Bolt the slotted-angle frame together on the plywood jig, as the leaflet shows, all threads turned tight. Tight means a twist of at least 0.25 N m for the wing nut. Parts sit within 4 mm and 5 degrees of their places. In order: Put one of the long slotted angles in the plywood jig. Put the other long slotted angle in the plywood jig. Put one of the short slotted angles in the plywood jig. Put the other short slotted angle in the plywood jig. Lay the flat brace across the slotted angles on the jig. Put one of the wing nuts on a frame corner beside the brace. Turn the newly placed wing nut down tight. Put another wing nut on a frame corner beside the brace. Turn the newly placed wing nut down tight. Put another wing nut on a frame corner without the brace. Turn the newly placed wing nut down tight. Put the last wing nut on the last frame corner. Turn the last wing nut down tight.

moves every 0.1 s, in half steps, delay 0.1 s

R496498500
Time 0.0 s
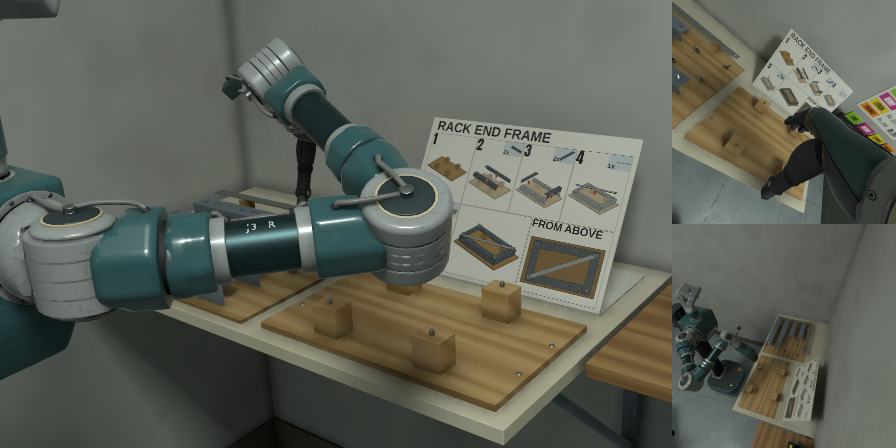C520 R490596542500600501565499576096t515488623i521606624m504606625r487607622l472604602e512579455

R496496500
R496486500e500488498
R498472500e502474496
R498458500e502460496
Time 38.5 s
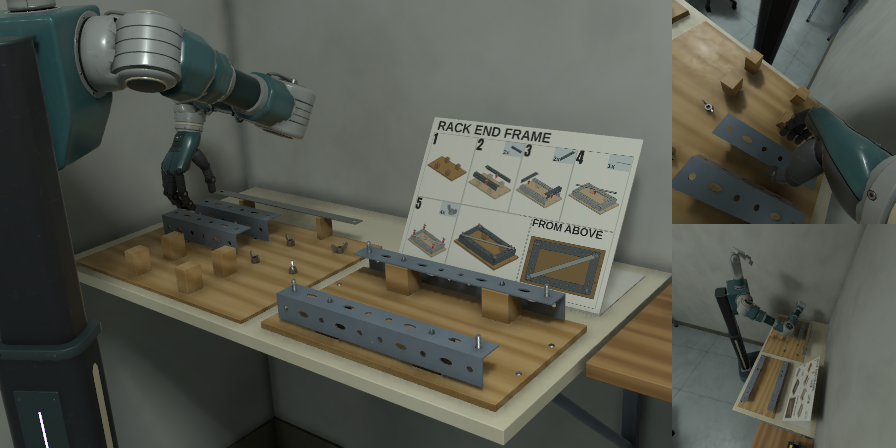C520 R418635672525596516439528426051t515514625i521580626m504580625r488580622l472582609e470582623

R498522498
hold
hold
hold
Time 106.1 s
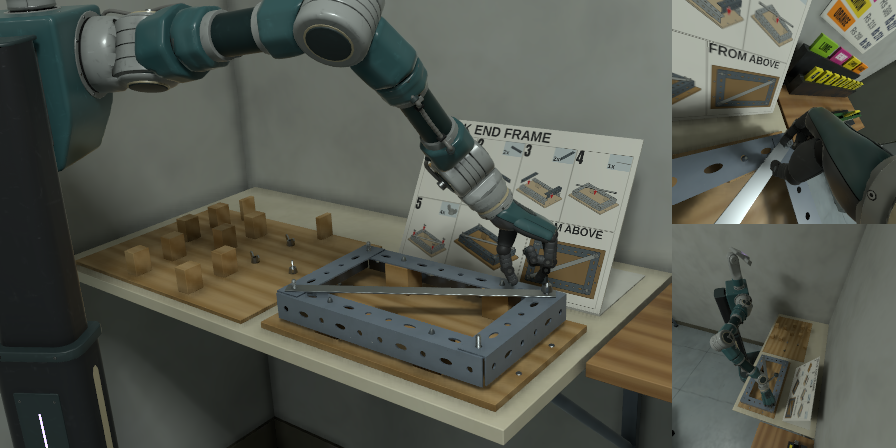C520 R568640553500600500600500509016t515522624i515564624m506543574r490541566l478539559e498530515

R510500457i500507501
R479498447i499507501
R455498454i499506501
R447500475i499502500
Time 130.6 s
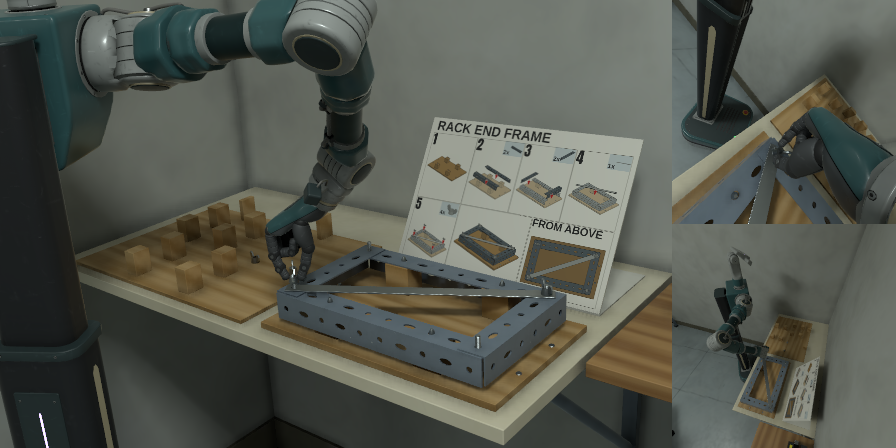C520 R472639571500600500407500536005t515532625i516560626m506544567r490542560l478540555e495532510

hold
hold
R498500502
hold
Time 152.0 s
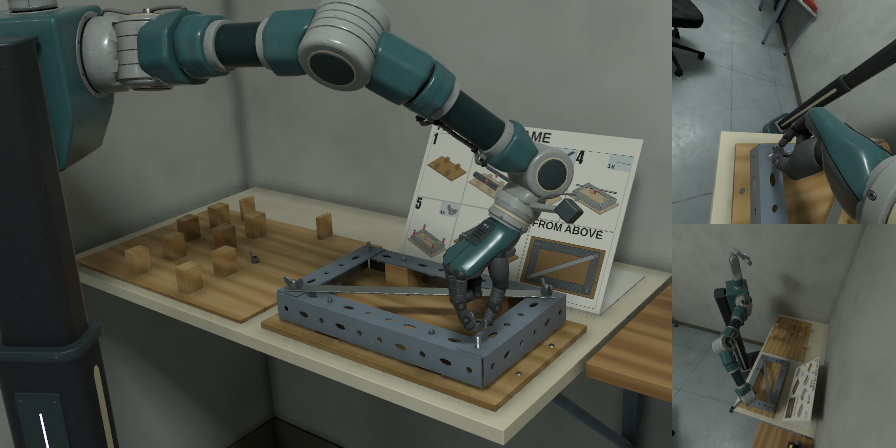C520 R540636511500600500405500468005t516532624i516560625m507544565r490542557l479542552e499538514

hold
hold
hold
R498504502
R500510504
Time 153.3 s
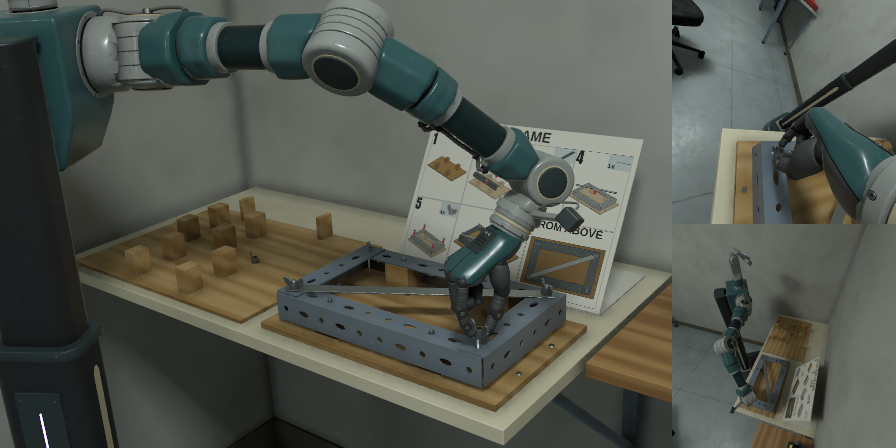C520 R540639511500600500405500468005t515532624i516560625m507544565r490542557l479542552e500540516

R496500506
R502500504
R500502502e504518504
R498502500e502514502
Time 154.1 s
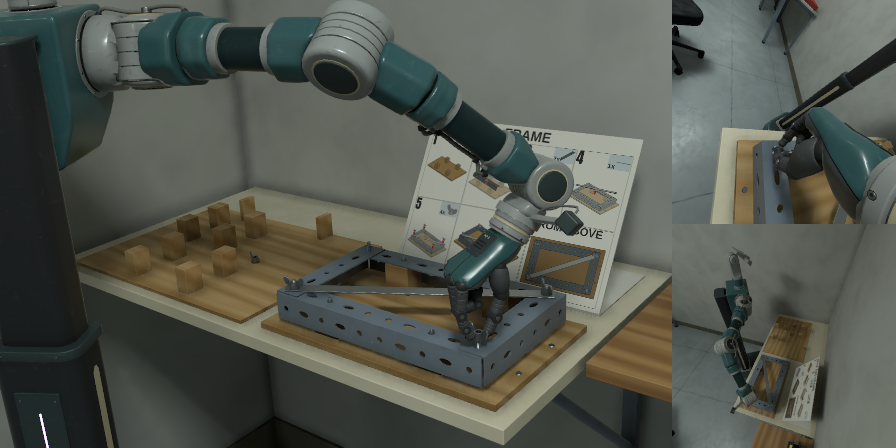C520 R540640511500600500405500468005t516533624i516561626m507544565r490542557l479542552e500541516

Rt501505499m500500501
hold
R496500502
R496506502
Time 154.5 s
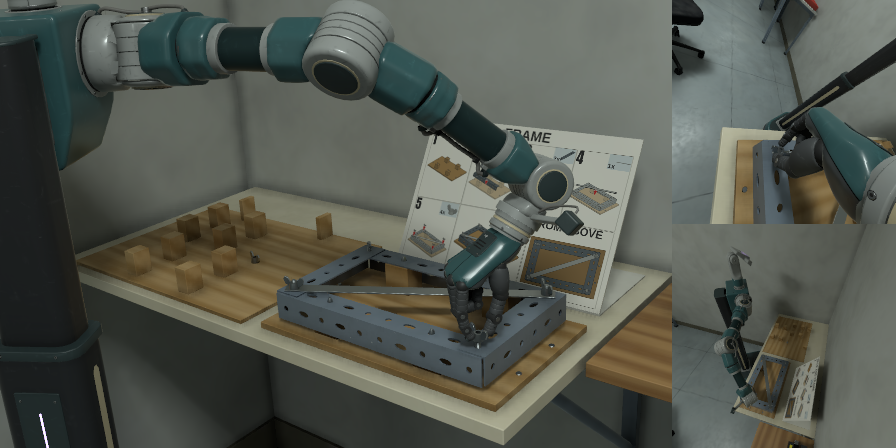C520 R540640511500600500405500468005t516533624i516561626m507544565r490542558l478541553e500541516

R498510502
R498508502
R498504502t500504499i501494498
R498500502t500501500i500498500
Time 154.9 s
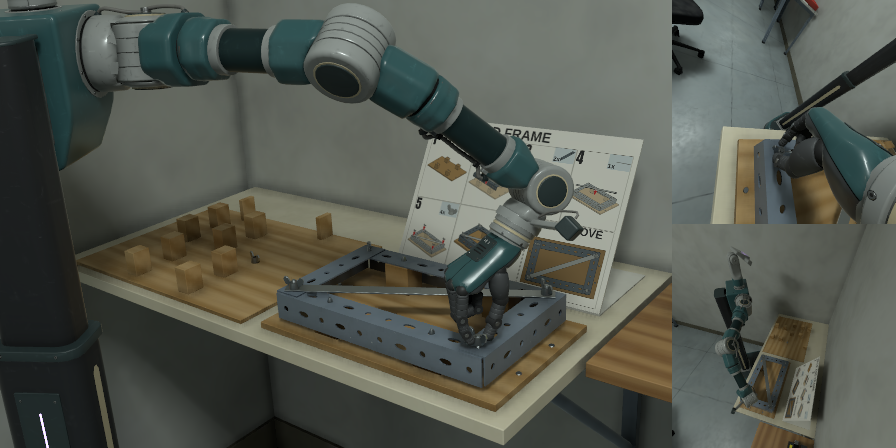C520 R540642511500600500405500468004t516533624i516561626m507544566r490542558l478541553e500542517

R498498502t500499500i500501500
Rt501498500i500501500
R496492502t500497500i500501499
R496474502500496500500t500497500i500502500
R496458502500488500500t500494500i500505500m500500501r500500501l500500501
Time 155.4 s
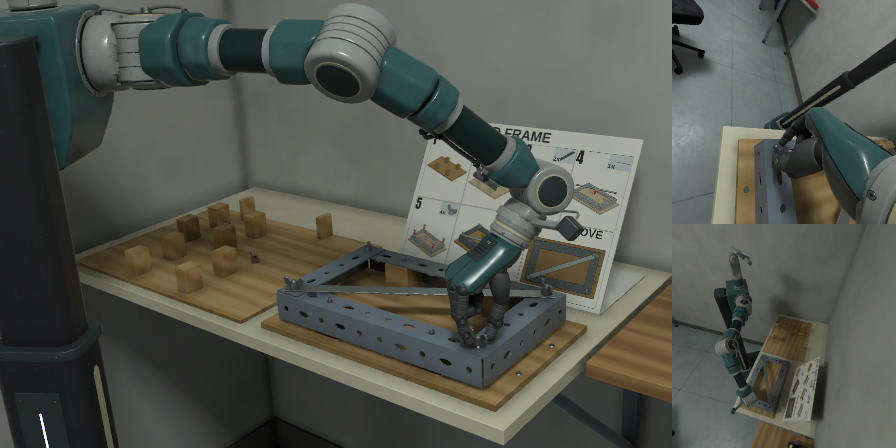C520 R540642511500600500405500468007t516531624i516563626m507544566r490542558l478541553e500542517

R496466504500464500500t499492500i499509500m500499505r500499504l500499504
R496486508500438500500i499507499r500499505e498478498
R499496510500416500500m499500505r500499504l501499504e496474498
R499498512500404500500m499500504r500499503e494470496
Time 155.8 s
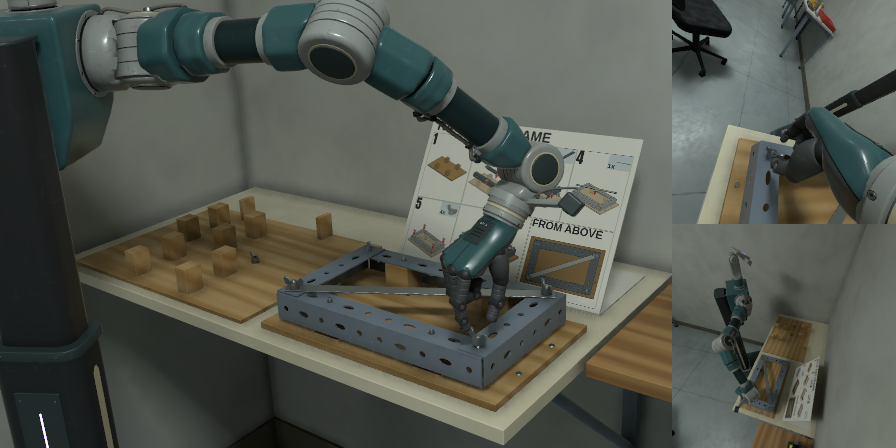C520 R540636512500600500416500445018t516524624i515571626m507543570r490541562l478540556e499535514

R499498510500400500500m500500502r500500502e492468494
R499498510500398500500i500499500m500500502r500500502l500500502e487466491
R501498510500398500500e485464491
R501500512500398500500e481466487
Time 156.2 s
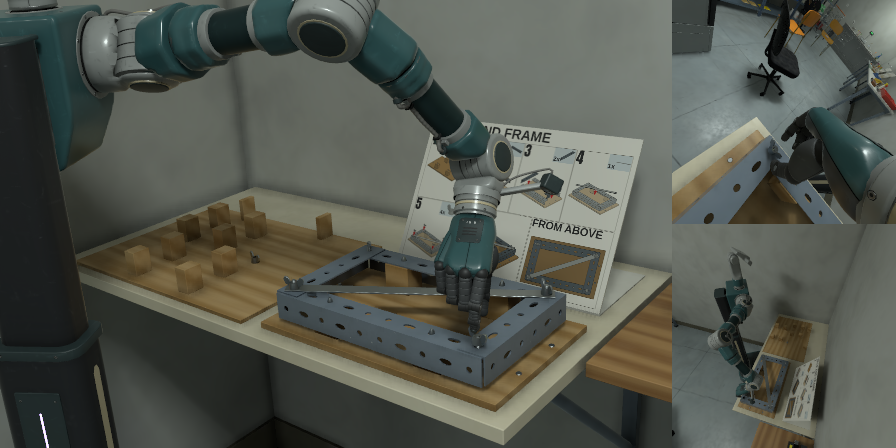C520 R541636513500600501473501404020t515522624i515572625m506543573r490541565l479539559e496527512

R501500510500406500500e481470487
R498500508500418500500e481474487
R498506506500436500500e490486493
R498514504500456498500
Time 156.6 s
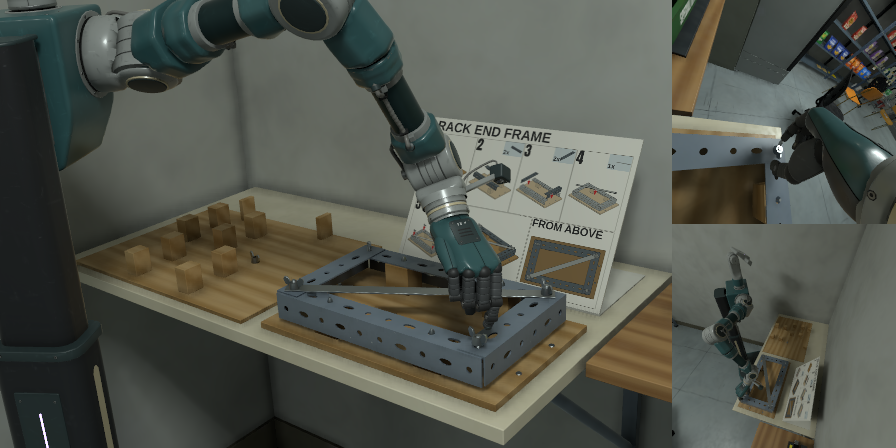C520 R541636515499600501540501409020t515522624i515572625m506543574r490541566l478539560e491520509

R500522504500478498500
R498524502
R498516502
hold
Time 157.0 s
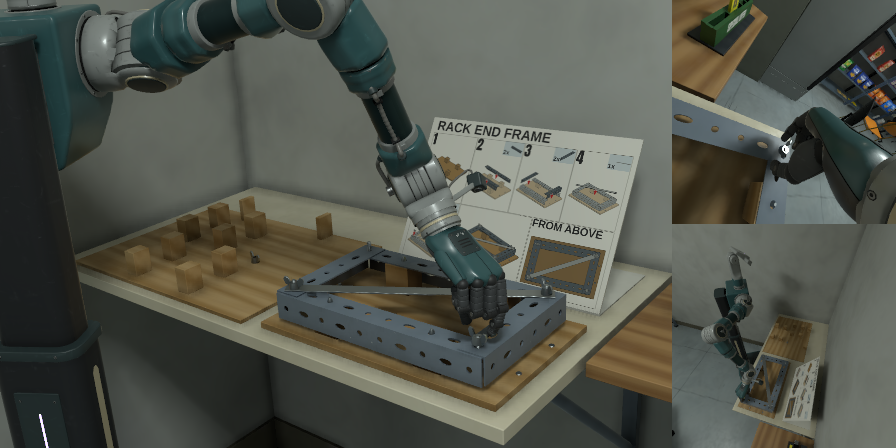C520 R541640516500600500559500419020t515522624i515572625m506543574r490541566l478539560e492521509

hold
hold
hold
hold
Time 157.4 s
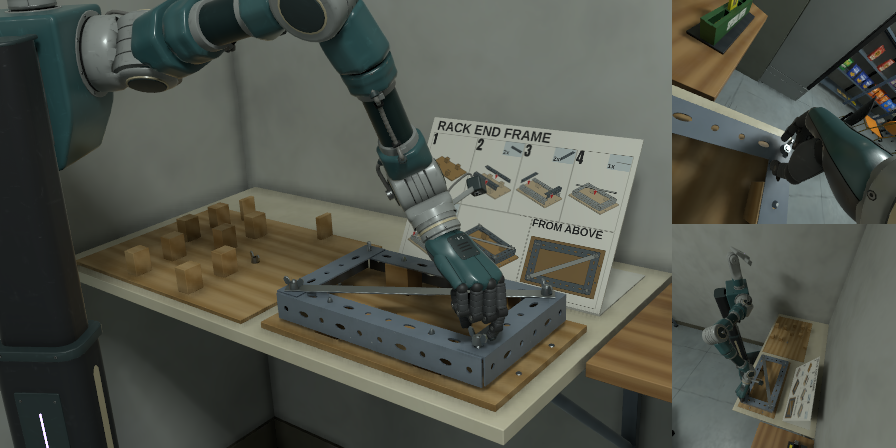C520 R541641516500600500558500419020t515522624i515572625m506543574r490541566l478539560e492522509

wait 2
R485498487
R471498476
R455498488e485496485
R447498511e487500487
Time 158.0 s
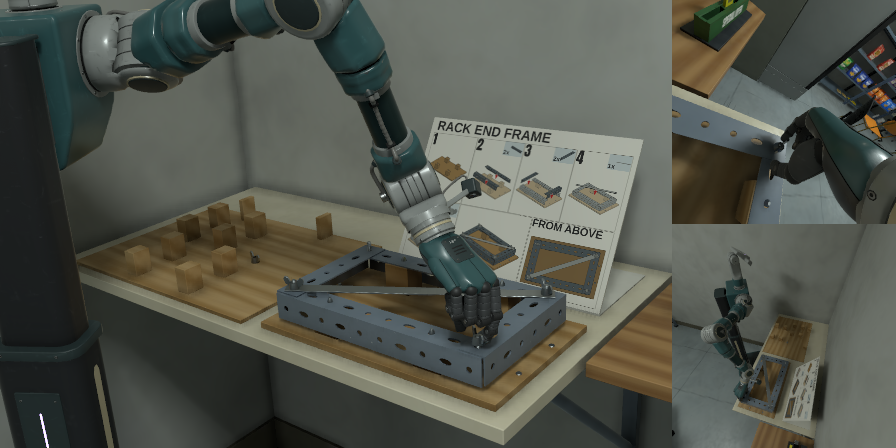C520 R538641513500600500558500419020t515522624i516571625m506543574r490541566l478539560e491521508

R456500531i499499500
R478500545
R515502545i500495500
R540502532i501494500
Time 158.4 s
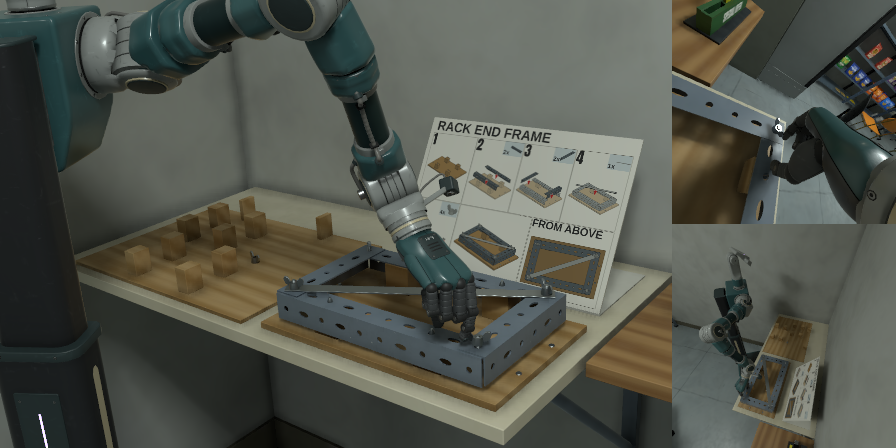C520 R531641518500600500558500418022t515522624i514575626m506543574r490541566l478539560e490521507

R552500505i501494500
R553500485e508510506
R534500468
R506502458
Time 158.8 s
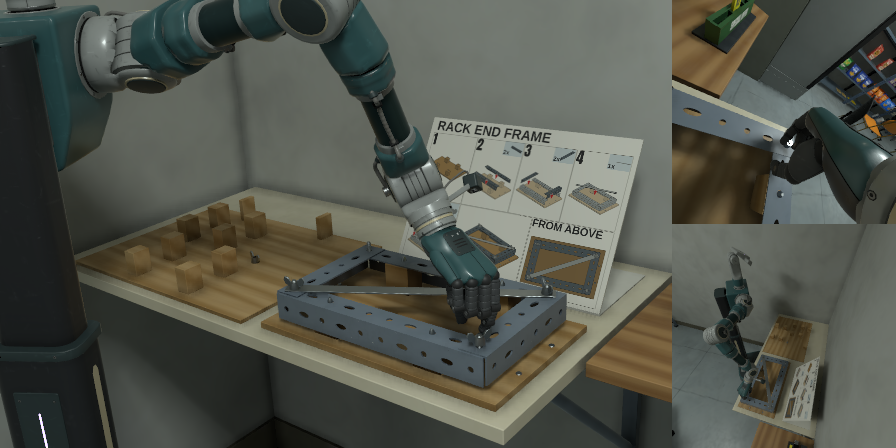C520 R541641519500600500558500419017t515522624i515565625m506543574r490541566l478539560e493522510

R472500466i500505500
R449498481i500507500
R440498507i499506500e487496487
R447498527i499502500e496504494
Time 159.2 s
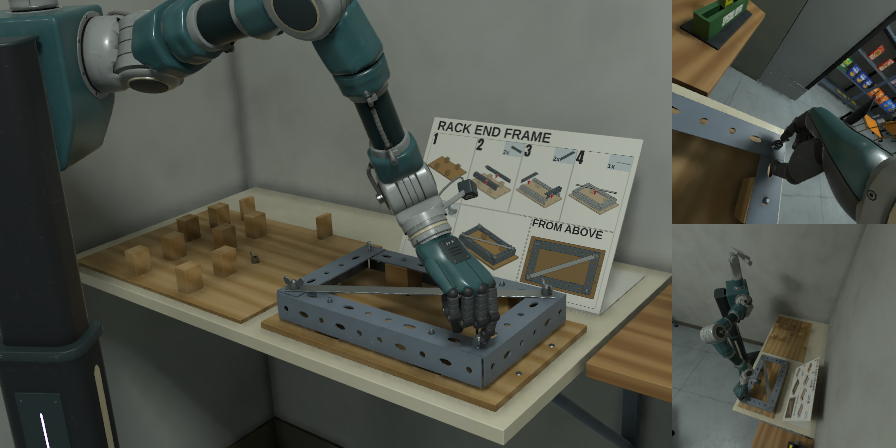C520 R536641513500600500558500419021t515522624i516573625m506543574r490541566l478539560e490521508

R474500544i499498500e510510507
R507502546i500495500e519514515
R536502532i500494500
R553500513i501493499
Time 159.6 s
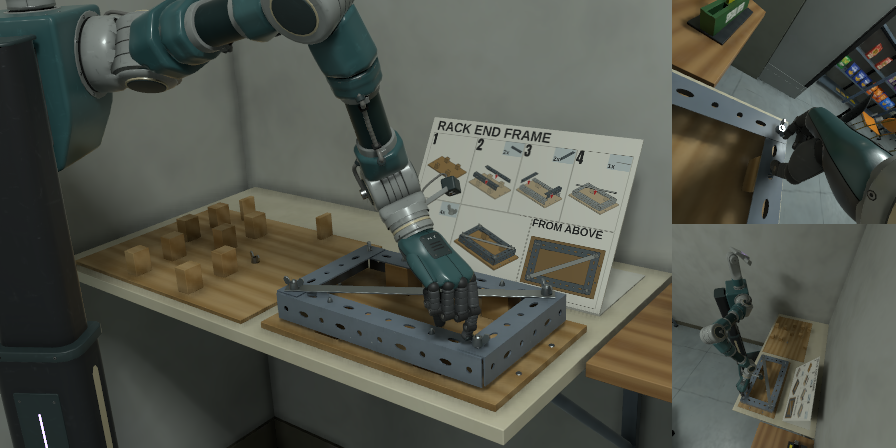C520 R532641519500600500558500418022t515522624i514576626m506543574r490541566l478539560e490522507

R553500487i501495500
R542500470
R512500457
R480500461i500505501e485496483
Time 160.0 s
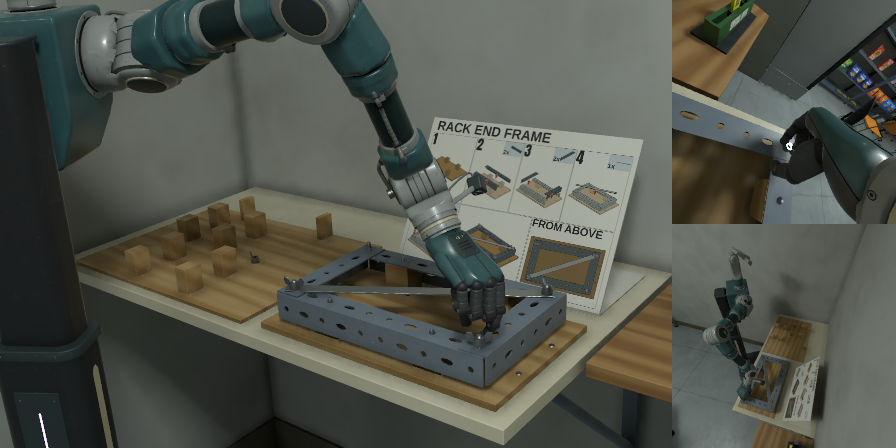C520 R542642517500600500558500419017t515522624i515566625m506543574r490541566l478539560e493523510

R451498479i500506500e481496479
R440498501i499506500e485496485
R447500523e498500496
R468500540e508508506
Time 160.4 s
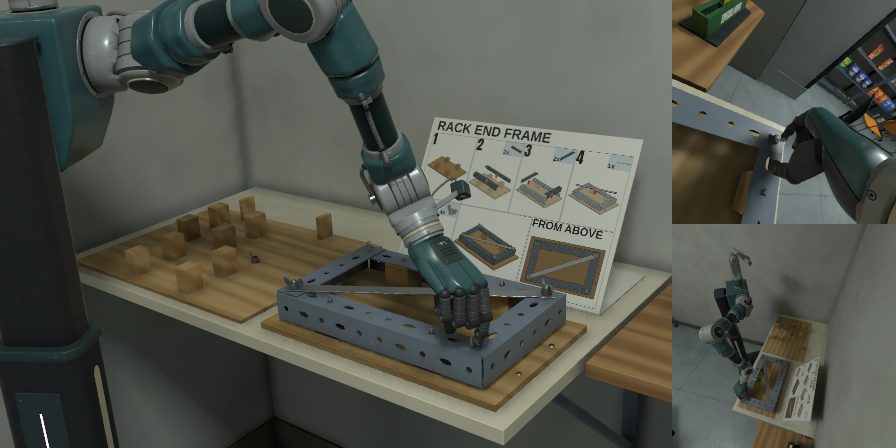C520 R533642514500600500558500419022t515522624i516576626m506543574r490541566l478539560e489521506

R500500544i500495500
R530502536i500494500
R551500515i501493500
R558500493i501494499
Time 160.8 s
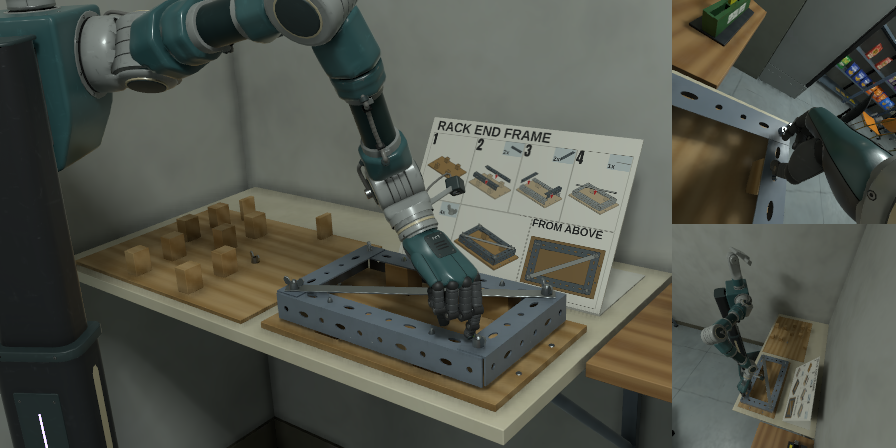C520 R535642520500600500558500418021t515522624i514573626m506543574r490541566l478539560e491522508

R542500472
R518500457i500502500e496502494
R484500461i500505501e485496483
R456498472i500506501e481494479
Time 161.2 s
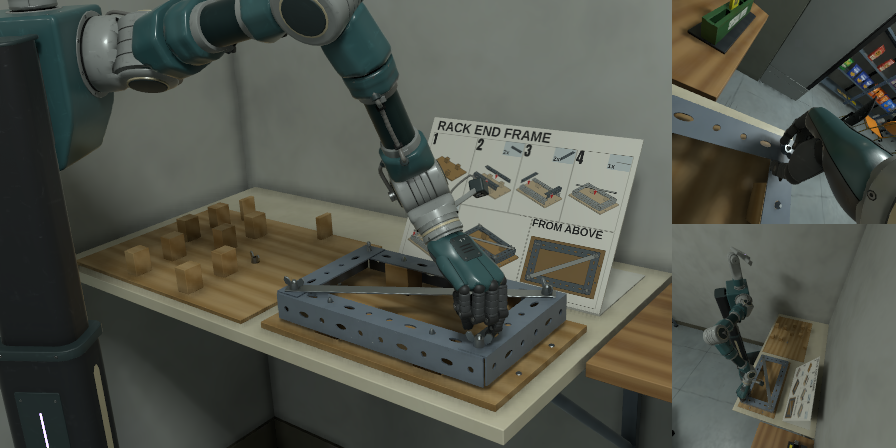C520 R541642515500600500558500419017t515522624i516565624m506543574r490541566l478539560e492523509

R442498497i499506501e485494485
R441500517i499504501e494500492
R464500538i499500500
R495500546i499496500
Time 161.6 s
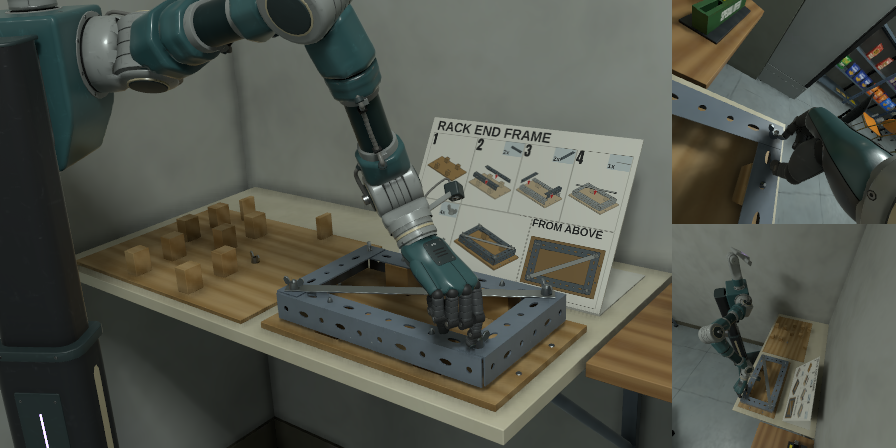C520 R531642515500600500558500419023t515522624i515577626m506543574r490541566l478539560e489521506

R528502538i500494499
R549500519i500493499
R556500495i501494499e513512511
R549500475i501497500
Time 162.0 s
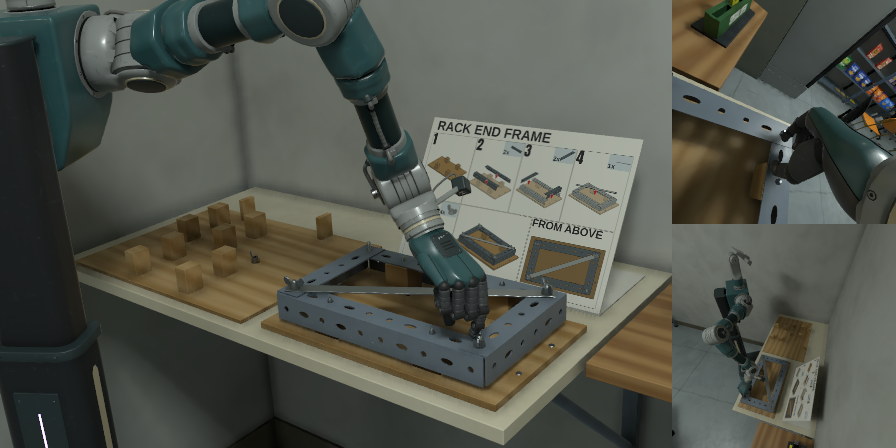C520 R537642520500600500558500418019t515522624i514570625m506543574r490541566l478539560e492523509

R520500461
R490500459i500504501
R464498474i499505501
R453498491i499506501
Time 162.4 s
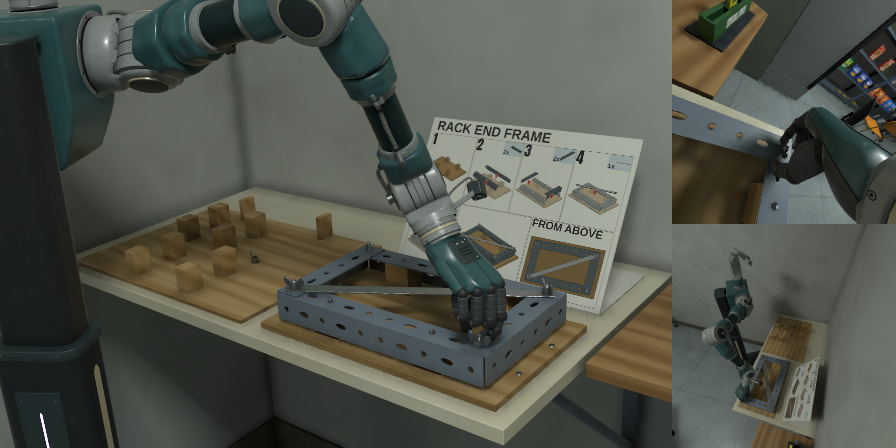C520 R540642514500600501558500419018t515522624i516567625m506543574r490541566l478539560e492523509

R462498500e491500490
hold
hold
Ri498493499
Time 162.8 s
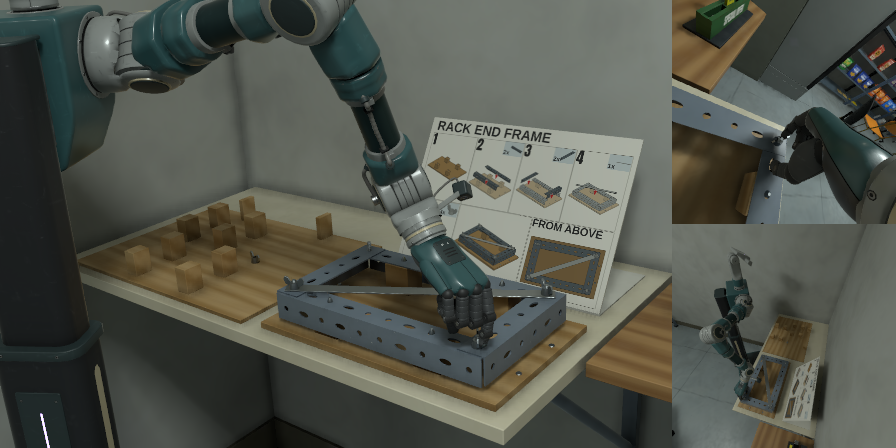C520 R536642514501600500559500419023t515522624i517578626m506543574r490541566l478539560e489522506

R490500495t500503500i498498499
R496500494498502500500t500505500i498499499
R502500492496504500500
R508500492496504498500t500504500i499500500
R512500493496502498500t500504500i499500500
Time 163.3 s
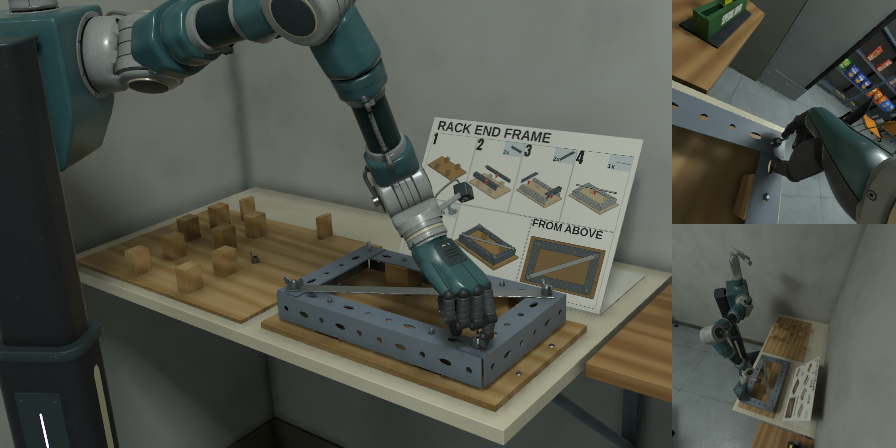C520 R536642513501600499558499419018t515527624i516578625m506543574r490541566l478539560e490522506

R510498497496502498500t500504500
R506498500t500501500i500497500
Rt500506498i501491499m500500499r500500499l501500499
R502500502t500501500i500495500m500500501r500499500l501500500
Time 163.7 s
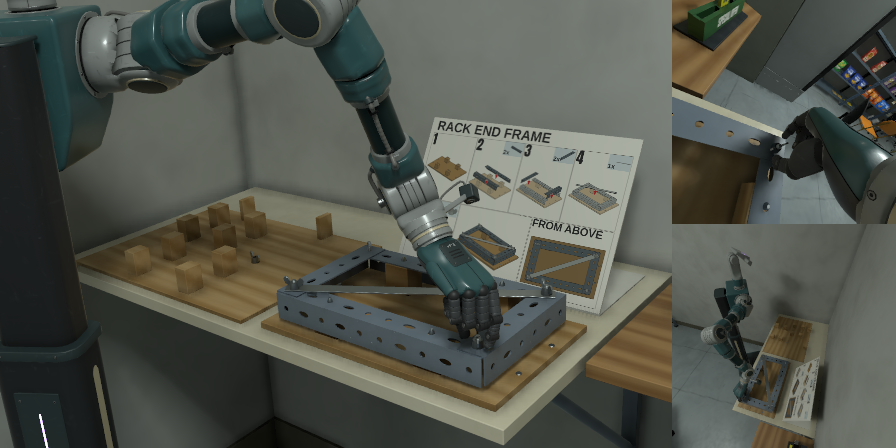C520 R538642512502600497557497418014t516530624i515576626m506543574r490541566l478539560e491523508

R502500502498500498500i499492500
R502498500i499491500m500500501r500500501
R502498500t500505499i500493499m500500499r500500499l500500499
R504498500500504498500t499500500i500498500m500501500r500500501l500499500
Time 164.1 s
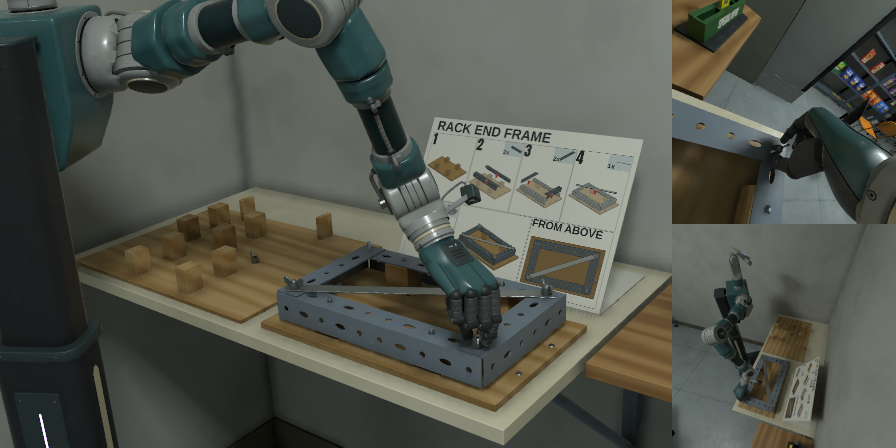C520 R539642512503600496557495418008t515531624i515566625m506543574r490540566l479539560e491523508

R502500502500516498500i500499500l500499500
R500498502498532500500t501505499i501494499m500500499r500500499l500500499e513516509
R498498502498548500500t501506498m500500497r500500497l500501498
R498500502500556500500t501508498i501493498
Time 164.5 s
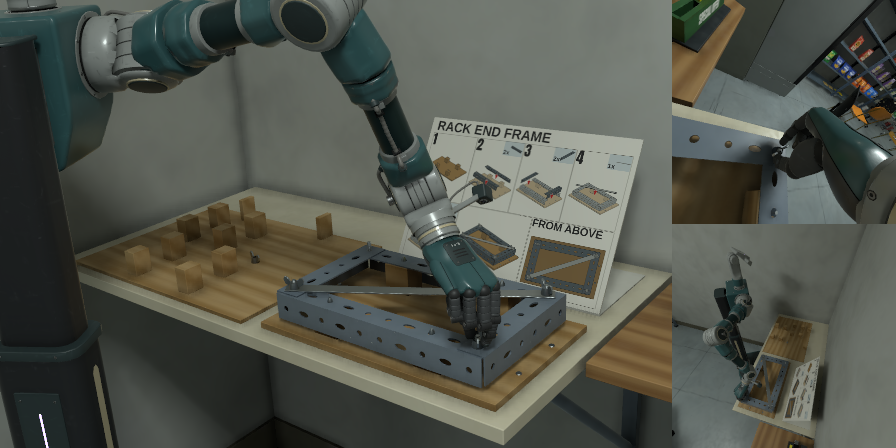C520 R540642512502600496543495410004t515533624i516562625m506544573r490540565l479539559e493524509

R500500502500560500500t500498500i499501501m500500502r500500501l500500501e519526517
R498498502500562500500t502499501i499503501
R496498502500562500500t504504499i500498499m500500501r500500501l500500501
R496500502500558500500t505508498i501494498m500500497r500500497l501500497e517534515
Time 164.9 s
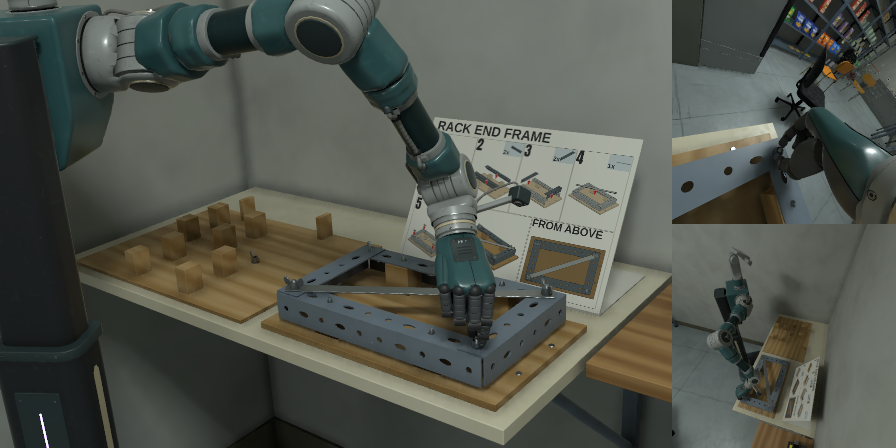C520 R540642512500600495501495400005t511532624i516561625m506544574r490540565l478539559e496529512

R496500504500558500500t505506499i500496499
R496500502500558500500i500495499m500500497r500500497
R496500502500556500500t506507499i499494499m500500497r500500497l501501498
R494500504500554500500t507506499i499495499m500500497l500501498e515530517
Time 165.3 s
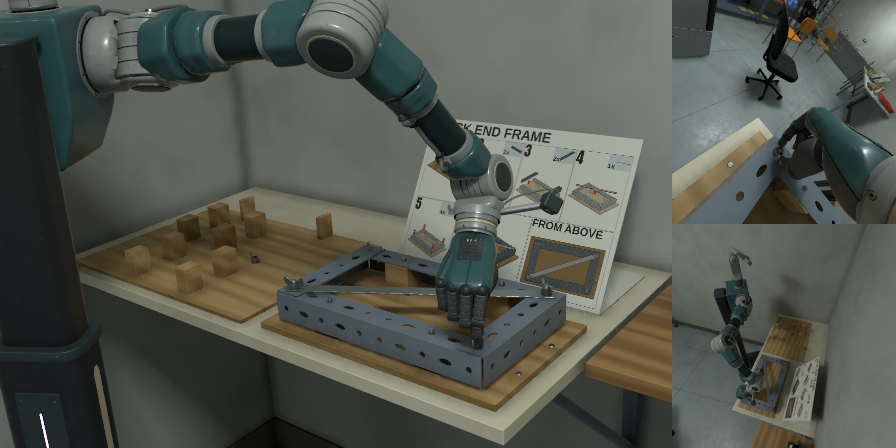C520 R540642511498600496460495408004t508533624i517560625m506544570r490540562l479539556e498534514

R494500506500552500500t508505499i499497499m500500497r500501498
R494500506500550502500t509503500l500501499
R494500506500550502500t509502500i498499499r500501500
R494500508502546500500m500500501r500501501l500500501e509530512
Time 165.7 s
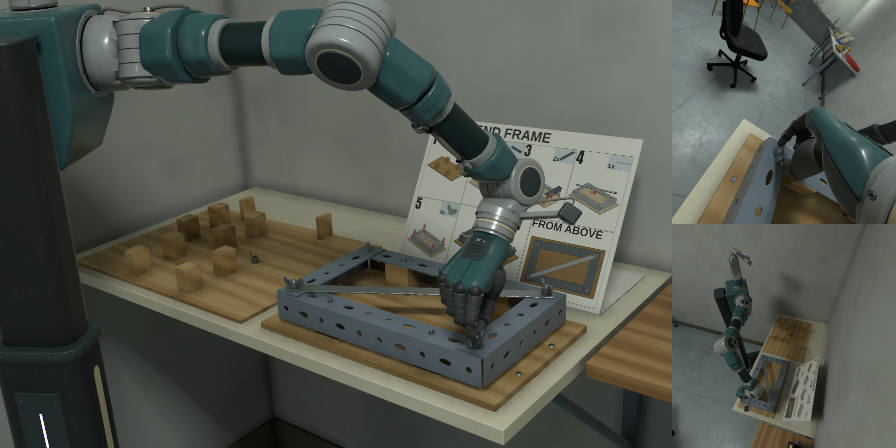C520 R540642511496600496430494428005t504532623i518560625m506544567r490541560l479541554e500538517

R494498508502530500500t511502501i497501500m500500502r500500502l500499502
Rt512503501i498499500m500500503
Rt513505501i498497500m500500501
R493500510t513504501i498498500r500501499
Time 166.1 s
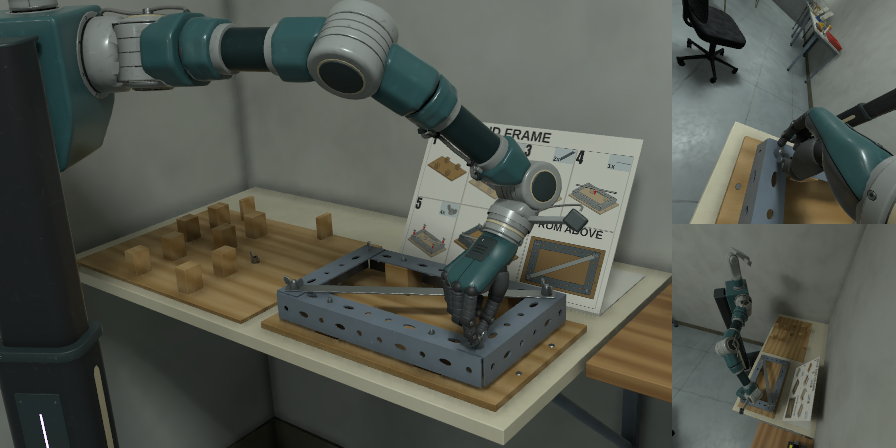C520 R540642511496600497420495441005t502532623i518560625m506544569r490541562l478540556e501541518

R493500510502498500500t513503501i498500500
R493500510502466500500t512502501i497500500r499500500
R493500510502430502500i498501500m500500501e496478494
R492500508500412502500t510500501i498502500m500500502r500500502l501500501e489472487
